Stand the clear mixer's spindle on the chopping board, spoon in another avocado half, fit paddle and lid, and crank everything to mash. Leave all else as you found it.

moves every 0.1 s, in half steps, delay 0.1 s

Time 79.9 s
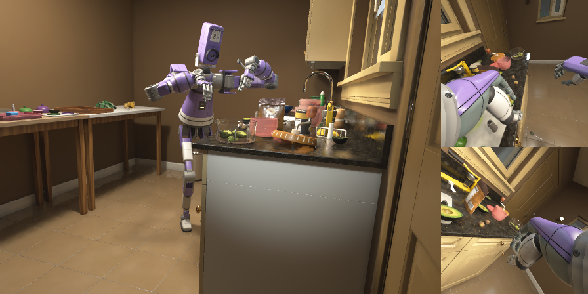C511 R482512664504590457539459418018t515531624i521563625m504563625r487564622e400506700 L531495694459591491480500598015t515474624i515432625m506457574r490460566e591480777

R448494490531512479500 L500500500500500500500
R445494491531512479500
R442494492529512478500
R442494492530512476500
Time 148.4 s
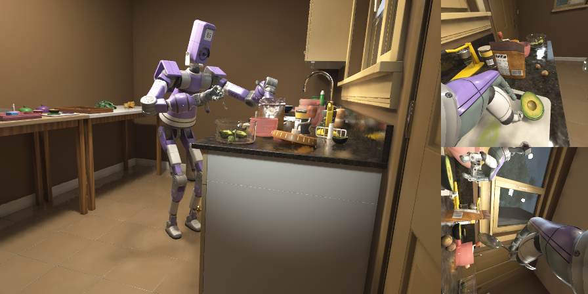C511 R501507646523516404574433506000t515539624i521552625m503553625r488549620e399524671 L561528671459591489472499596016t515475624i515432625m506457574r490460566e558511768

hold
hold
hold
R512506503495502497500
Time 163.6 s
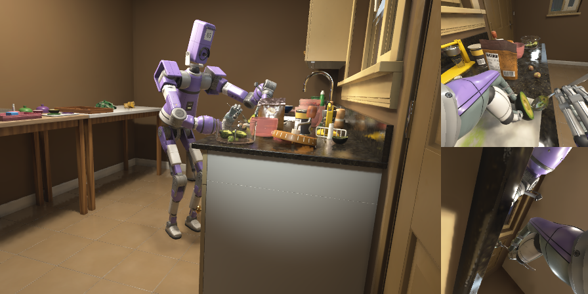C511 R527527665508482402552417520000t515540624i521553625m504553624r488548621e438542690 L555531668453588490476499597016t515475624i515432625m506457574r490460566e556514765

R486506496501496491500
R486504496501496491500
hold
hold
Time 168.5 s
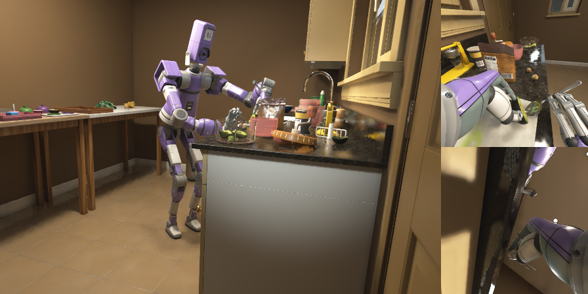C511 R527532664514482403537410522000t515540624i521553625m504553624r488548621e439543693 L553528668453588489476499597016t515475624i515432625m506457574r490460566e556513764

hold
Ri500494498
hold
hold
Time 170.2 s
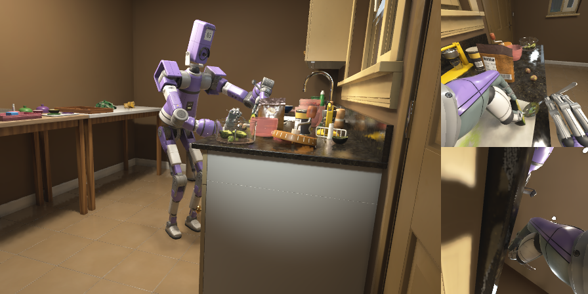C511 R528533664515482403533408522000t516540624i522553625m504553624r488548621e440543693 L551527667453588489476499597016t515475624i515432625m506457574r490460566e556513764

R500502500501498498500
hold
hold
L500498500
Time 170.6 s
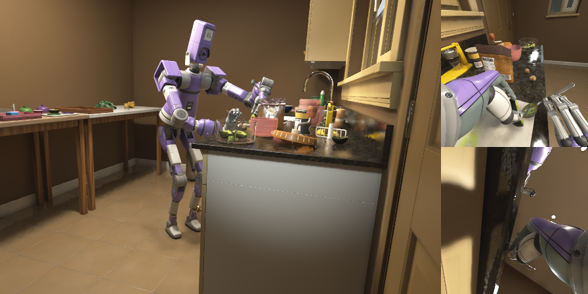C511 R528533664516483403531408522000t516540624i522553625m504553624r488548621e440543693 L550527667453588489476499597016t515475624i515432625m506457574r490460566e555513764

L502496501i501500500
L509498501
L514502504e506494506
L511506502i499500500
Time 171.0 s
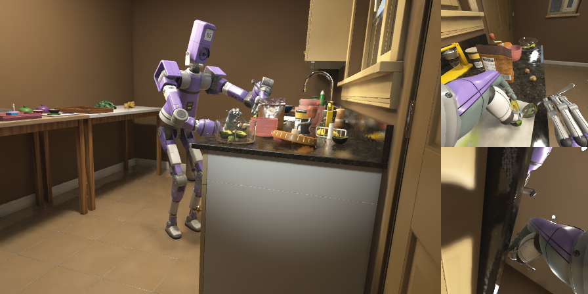C511 R528533664516483403531408522000t516540624i522553625m504553624r488548621e440543693 L551527667453588490476499597015t515475624i516432625m506457574r490460566e556513764

L502508501i499500500
L496504500
L494502499
L494500499
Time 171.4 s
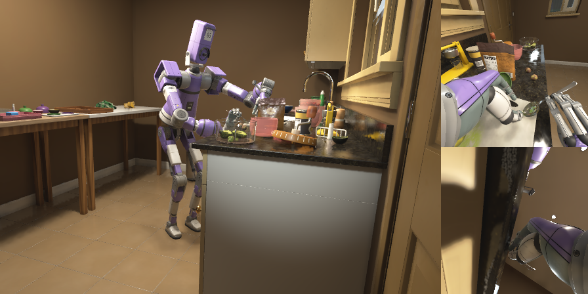C511 R528533664516483403531408522000t516540624i522553626m504553624r488548621e440543693 L552528668453587490476499597016t515475624i515432625m506457574r490460566e556513765

L494500499
hold
hold
hold
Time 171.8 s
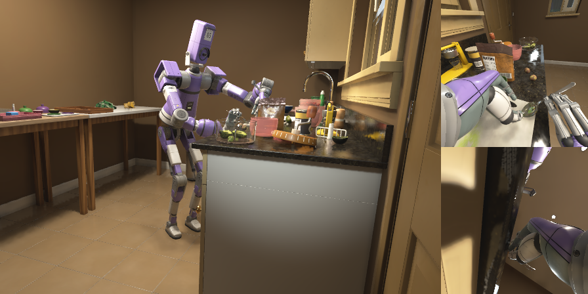C511 R528533664516483403531408522000t516540624i522553626m504553624r488548621e440543693 L551528667453588489476499597016t515475624i515432625m506457574r490460566e556513765

hold
hold
hold
hold
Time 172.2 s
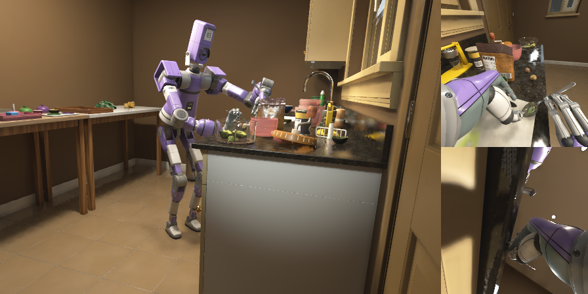C511 R528533664516483403531408522000t516540624i522553626m504553624r488548621e440543693 L551528667453587489476499597016t515475624i515432625m506457574r490460566e556513765

hold
hold
R496486500 L500482500t500505500i500496500
R491472495499500502500e489490480 L500462500t500510500i500490500
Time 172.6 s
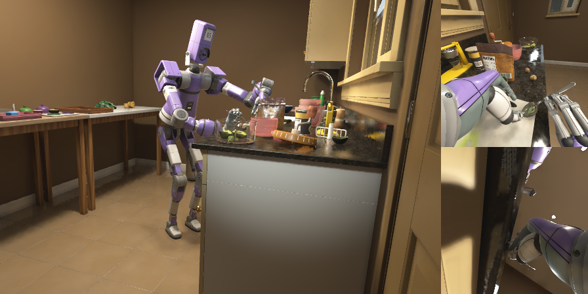C511 R528533664516483403531408522000t516540624i522553626m504553624r488548621e440543693 L551528667453587489476499597016t515475624i515432625m506457574r490460566e556513764

R492464486497502510500 L502438501t500515500i500485500
R495468476496506519500 L510432506499502497500t500514500i500486500
R503476467494510526500 L530434520500504493500
R508484463494512531500 L553450536503504488500
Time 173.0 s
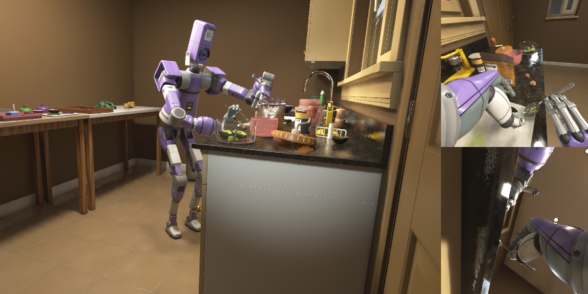C511 R526527661516483403538410522000t516540624i522553626m504553624r488548621e436540688 L551517668453588489476499597036t515488624i515418625m506457574r490460566e557508763

R509492461494510531500 L574470548503506483500
R507498467495508529500 L583488556502510480500
R505510480496506519500 L587498558502510480500
R503516490 L590498560503510479500
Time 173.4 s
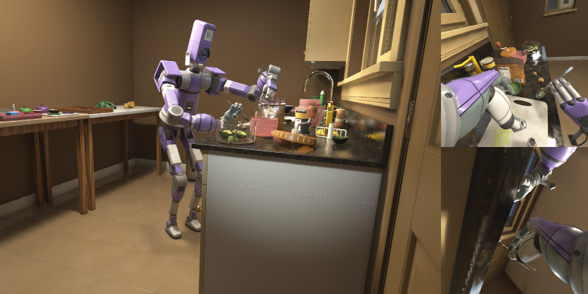C511 R528525653512481403558422522000t516540624i522553626m504553624r488548621e434537683 L565510677463593492481500598042t515493624i515414625m506457574r490460566e561501767

R501522498 L590496560501510478500
R500520500 L587500558501510478500
R499512502 L585504561503508479500e513478533
L584510566503508479500e513482538
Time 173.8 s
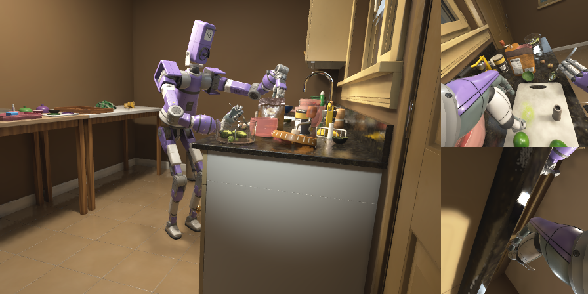C511 R528529652512481403561424522000t516540624i522553626m504553624r488548621e434538684 L585510689477597496488502599043t515493624i515414625m506457574r490460566e564498773

L573526570501510478500
L562540573501510478500
L551548571503508479500
L539550564504508481500
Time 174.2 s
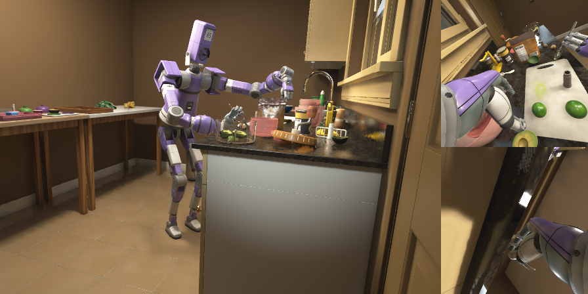C511 R528529652512481403561424522000t516540624i522553626m504553624r488548621e434538684 L601515704492600498495502600043t515493624i515414625m506457574r490460566e566497783

L526542550503506488500
L518528533501504491500
hold
L502504504
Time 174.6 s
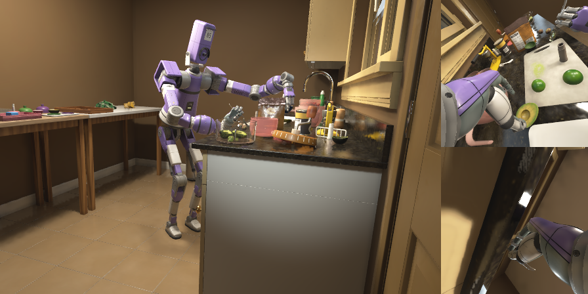C511 R528529652512481403561424522000t516540624i522553626m504553624r488548621e434538684 L608523715503600499500501600043t515493624i515414625m506457574r490460566e566501793

L500500500
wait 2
Lt500502501i501497501m500500504
Lt500508501i503490501m499495522
Lt500514500i506488500m499472544
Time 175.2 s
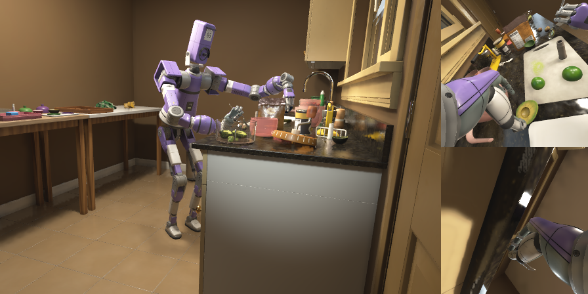C511 R528529652512481403561424522000t516540624i522553626m504553624r488548621e434538684 L608524715503600500500500600043t515493624i515414625m506457574r490460566e566501793

Lt500516498i506488499m500448544
Lt500512498i506489498m501444527
Lm501462508
Ri499493497r499500500 Lm501483500
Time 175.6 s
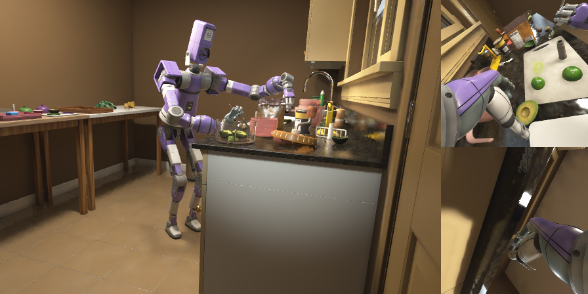C511 R528529652512481403561424522000t516540624i522553626m504553624r488548621e434538684 L608524715503600500500500600091t515510624i522397625m505411625r490460566e566501793

hold
L500500500500498500500t500497501i500503501m500503500
R502500504501500503500i499493498r501498499 L496500502500490500500t500495501i500505501m500505500
R503500506500502504500 L494502506499478502500m500505500
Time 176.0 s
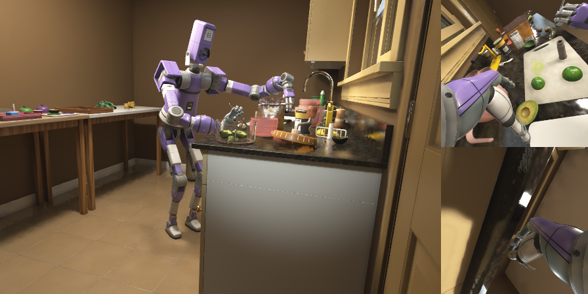C511 R528529652512481403561424522000t516540624i522553625m504553624r487548621e434538684 L608524715503600500500500600096t515512623i524394624m506395625r490460566e566501793

R502500508499502509500 L492502507498468503500t500495501i500505500m500504500
R500500504499502513500 L490502508500464504500i500501500m500501500r500500499
R500500500497502517500r500500499e491490488 L490502508500462504500i500501500m500501500
R501500498497502517500 L492502507499462502500i500501500m500501500
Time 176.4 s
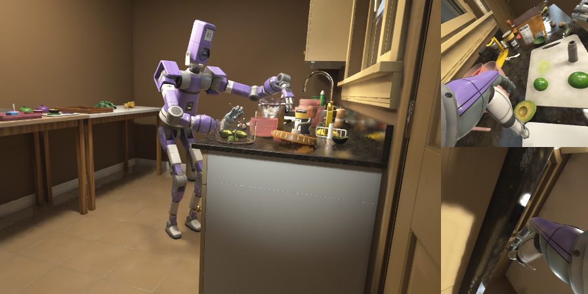C511 R528529654512481402566428522000t516540624i522553626m504553624r488548621e433538684 L606524717501600500479501598090t515506624i524401625m506401625r490460566e566502799

R499500497501498514500t502511496r500501501 L490502506498460503500
R498500499506494510500r500502501 L489502507498460503500r500500499
R498498499509490508500 L490502508498462503500t500499500m500501500r500500501
R498498499510488506500 L490502508498462503500i500501500r500500501
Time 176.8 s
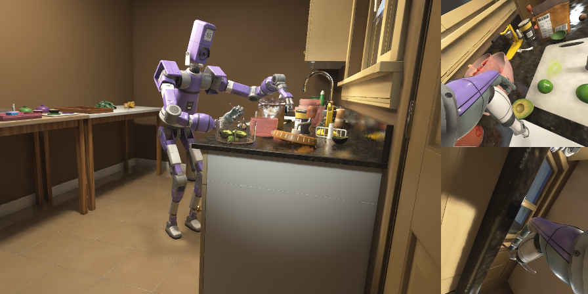C511 R528529653515483403572435522000t516541624i522554626m504553624r488549621e430537682 L604525718499600499453501588088t515505625i524402625m506401625r490460565e565503804

R498498499511486504500 L494504506498462503500r500500499e499496509
R497498501510486503500 L496504502498462503500i499500500r500500501
R498498499510488503500 L500506500498460503500i500499500r500500501
R498498499511488504500 L501508498499460502500r500500501
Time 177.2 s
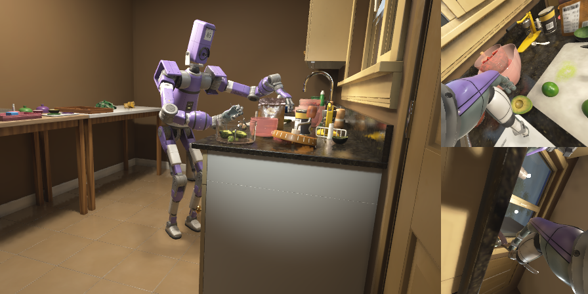C511 R528529653524491403573435524000t516541624i522554626m504552624r488549621e426535679 L603525719498600497431501572087t515504625i524403625m506402625r490460565e565502806

R498498499511486504500 L505508496497462501500
R497498501511486504500 L507508495496462500500
R497498501511486504500 L507510495495462501500
R497498501510486503500t500510496i499491496 L506510494496462502500
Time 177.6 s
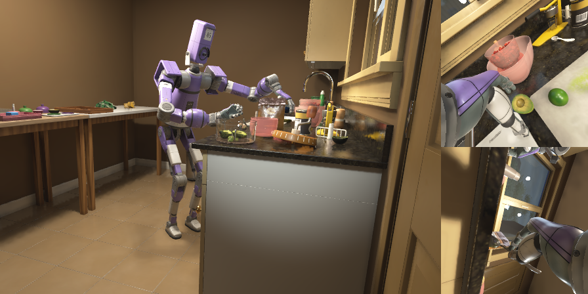C511 R528529653533500406572436525000t516541624i522554626m504552624r488550621e421533676 L604527719498600494413501549087t515504625i524402625m506402625r490460566e565504803

R497498498509486505500 L507508495497460501500
R498498496509490505500i499494498m500498500 L507508495497460501500
R498498499506494501500 L507508495497462501500
R500500500t501507498 L507510495496462502500
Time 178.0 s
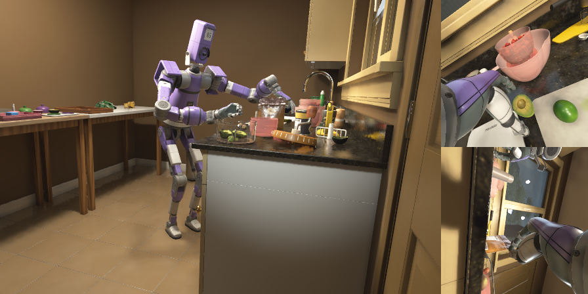C511 R528529653541507409572436528000t515544623i521553625m504552624r488550621e417530674 L605529717499600490403501523087t515504625i524402625m506402625r490460566e564507797

Ri499493497 L506510494495462501500
Ri499492497 L507510495496462500500e499504469
L506508494498468499500
Rt501500500i500496499m500501500r499501501 L505506496497474501500
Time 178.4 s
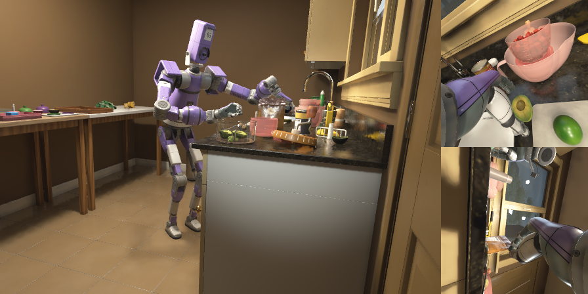C511 R528529653542508410571436528000t515544623i521552626m504551624r488550621e417530674 L607531716501599487400500496087t515504625i524402625m506402625r490460566e564508791

L502502497499486502500
Rt500500499i500497499 L503500499500494500500
Rt500501499
hold
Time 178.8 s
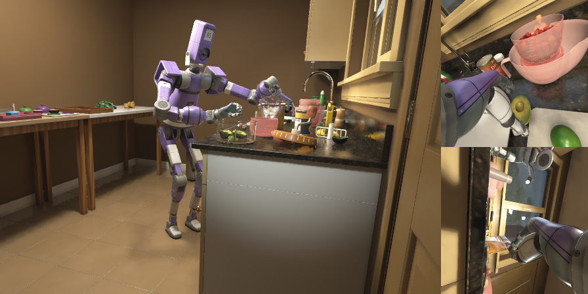C511 R528529653542508410571436528000t515542624i521552626m504552624r487551622e417530673 L608531716502599486401500483087t515504625i524402625m506402625r490460566e564509787

hold
R492502502503502490500t501499501i500501500m500503501r500503500
R484506504508506479500t500493501i500508500m500508501r500509500e499516513
R475508506513508470500t500489501i500512500m500512501r500514500e501524519
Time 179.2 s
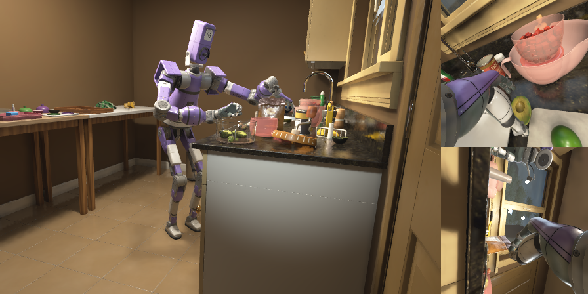C511 R528529653542508410571435527000t515541623i521552626m504552624r487551622e416531674 L608531716502599486401500483087t515504625i524402625m506402625r490460566e564509787

R473508507515510467500t500489501e502528524
R473510507514510464500t500493500e504530528
R474510508514510464500
R473512507514510464500
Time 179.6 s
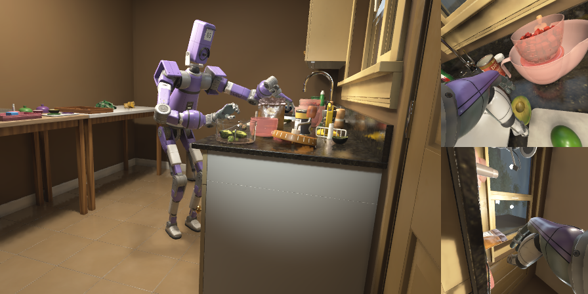C511 R522531655538508408554417515019t515530625i521564626m504564626r487565622e417536679 L608531716502599486401500483087t515504625i524402625m506402625r490460566e564509788

R473512507514510464500
R475514506514510464500
R481518505514510464500
R486522501514512464500
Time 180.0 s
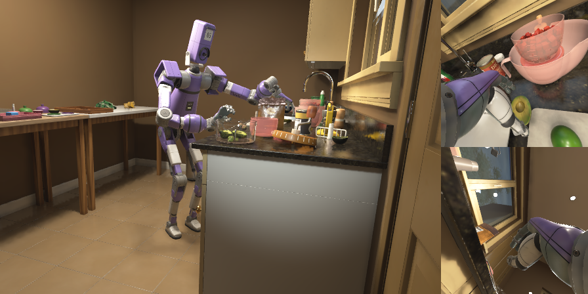C511 R516533656534508406532405503020t515529624i521564626m504564626r487565622e418542685 L608531716502599486401500483087t515504625i524402625m506402625r490460566e564509788

R488526500514512464500
R491528499514510464500e533518531
R493530500516510465500e534516529
R491530499516510465500
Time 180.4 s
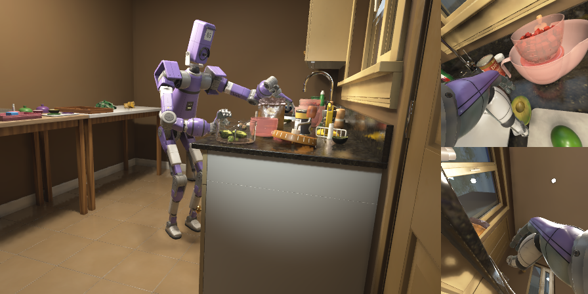C511 R514538656529509405509401493020t515529624i521564626m504564626r487565622e424547692 L608531716502599486401500483087t515504625i524402625m506402625r490460566e564509788

R491530499516510465500
R496526495513508470500
R503520490509508477500
R511512485505504487500
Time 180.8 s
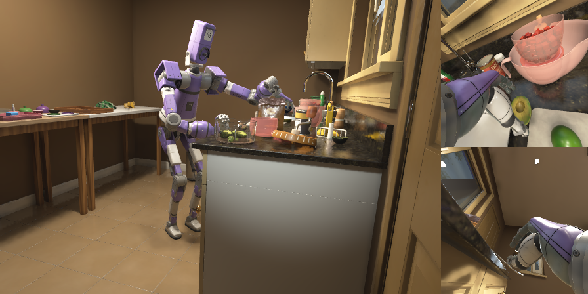C511 R512545656526513404481404482020t515529624i521564626m504564626r487565622e430550698 L608531716502599486401500483087t515504625i524402625m506402625r490460566e564509787

R516504484
R512500488
hold
hold
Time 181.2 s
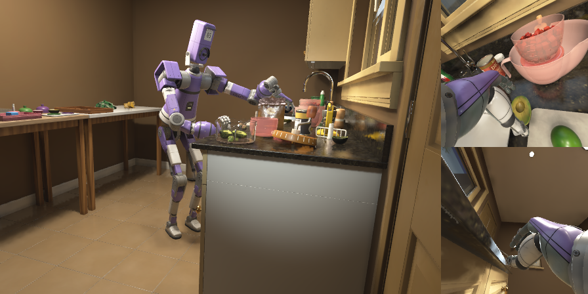C511 R514546653525513404475405480020t515529624i521564626m504564626r487565622e435549700 L608531716502599486401500483087t515504625i524402625m506402625r490460566e564509787

R500502496495498497500t500503501i500498500m500498500r500497500
R501506491488494493500t500504499i500497499m500498499
R503508488485494489500t500502500i500498500m500498500
R503506488485494489500m500499500
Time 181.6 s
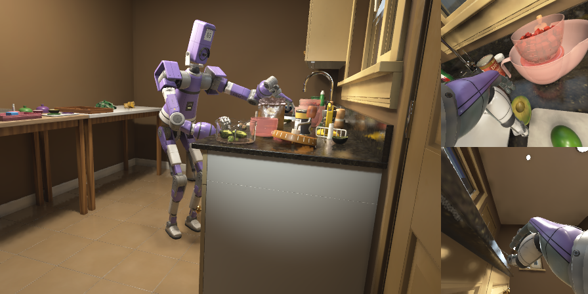C511 R514546652527509404473405483017t515531625i521562625m504563625r487563622e435549699 L608531716502599486401500483087t515504625i524402625m506402625r490460566e564509788

R504504486488494493500
R505502484493496496500
R505502484497498498500
R505500487
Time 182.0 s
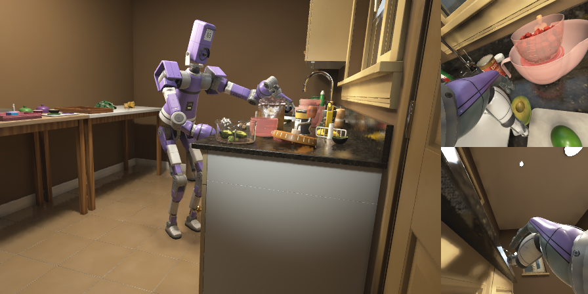C511 R515547649531499405468406491016t515531624i521562626m504562625r487562622e437548699 L608531716502599486401500483087t515504625i524402625m506402625r490460566e564509787

R503500490
hold
R500500500
hold
Rt500502500i500496500m500497500r500497500
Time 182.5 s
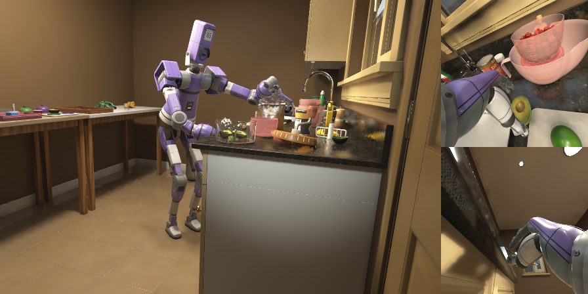C511 R516547647531499405468406491016t515531624i521562626m504562625r487562622e438547698 L608531716502599486401500483087t515504625i524402625m506402625r490460566e564509787

Rt500505500i500494500m500495500r500494500
Ri500494500m500495500
Rt500504500i500493500m500494500r500494500
Rt500504500i500494500m500494500r500494500
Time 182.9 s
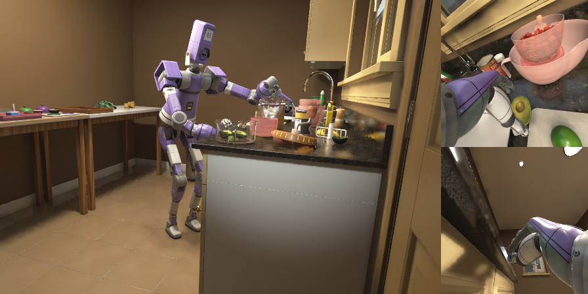C511 R516547647531499405468406491006t515536624i521556626m504557626r487557622e438547698 L608531716502599486401500483087t515504625i524402625m506402625r490460566e564509787

Rt500504500i500495499m500494500
Rt500503500
Rt500504498i499495498m500499499r500495500
Rt501508497i499493498m500499498
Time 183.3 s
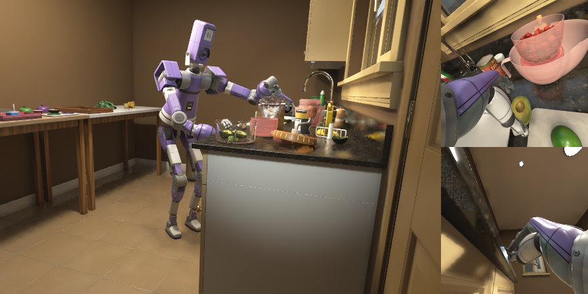C511 R516547647531499405468406491000t515537625i521552626m504552626r487552622e438547698 L608531716502599486401500483087t515504625i524402625m506402625r490460566e564509787

Rt501512495i499492497m500498498
Rr501496498
Rt501512496i499492497 L500502500
R497492501 L499508497500498500500
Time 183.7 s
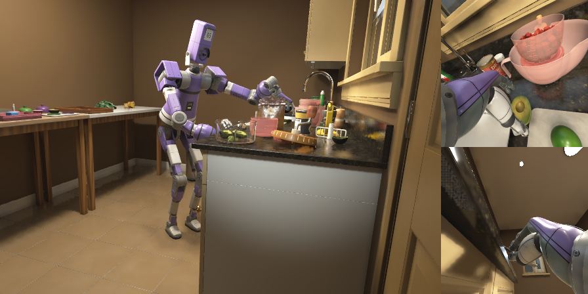C511 R516547647531499405468406491000t515538624i521551626m504551624r487549622e438547698 L608531716502599486401500483087t515504625i524402625m506402625r490460566e564509787

R497482501r501498499 L499516495500494500500
R496478502 L499520495500494500500
R498478503 L500522496500496500500
R503478511499496502500 L501522498
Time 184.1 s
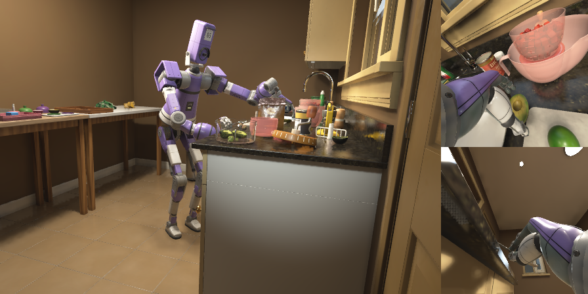C511 R515544648531499405468406491000t515538624i520551626m504551624r487549622e437547697 L608535715503599486402500480087t515504625i524402625m506402625r490460566e563510786

R509478517497492505500 L500520500
R517484526496488507500 L500520500
R521490531495486509500 L500518500
R526492534495486509500
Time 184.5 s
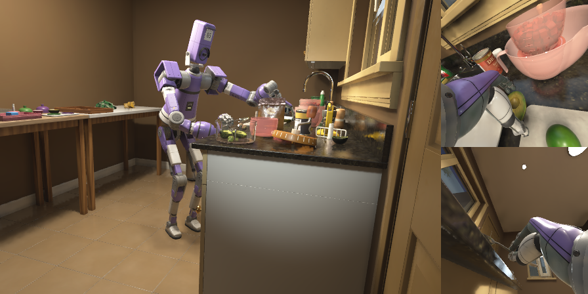C511 R518540652537499407472404490000t515538624i520551626m504551624r488549622e434547696 L608539715503599486402500479087t515504625i524402625m506402625r490460566e562512787

R526490534494484510500e498494492
R526490534494484510500e499492490 L500500500
R525492533495484509500e498494492
R522494529495486509500
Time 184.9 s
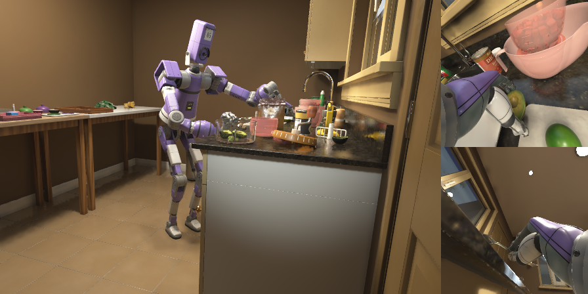C511 R523538658546498411479403492000t515538624i520551626m504551624r488549622e434546695 L608540715503599486402500479087t515504625i524402625m506402625r490460566e562512787

R518492524496490507500
R512496516498494503500
hold
hold
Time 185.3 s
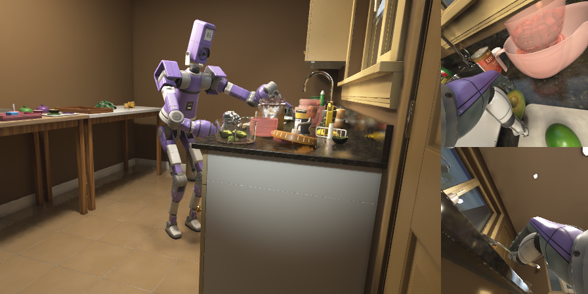C511 R527537664552498415484401493000t515538624i520551626m504551624r488549622e434546694 L608540715503599486402500480087t515504625i524402625m506402625r490460566e562512787

hold
Lt500496500i500506500m500506500
Lt500490500i500511500m500511500
Lt500490500i500512500m500512500
Lt500490500i500512500m500512500
Lt500491500i500505500m500505500
